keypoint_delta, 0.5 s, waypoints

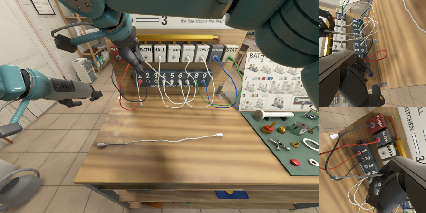R -56 145 328, 37 93 7, -12 -3 99, 0, tips 16 41 107, 19 51 108, 7 45 62. L -257 235 291, -31 80 51, -85 0 -52, 12, tips 18 -28 106, 17 -66 107, 6 -43 74. Base. Head 0 41. Camera 411, 0 66 75, 100 0 0

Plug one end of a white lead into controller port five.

R480458524489504504487504504t502507496i501493496m500500500 L499500499505500503497500498t500500500i500500500m500500500 B500500500
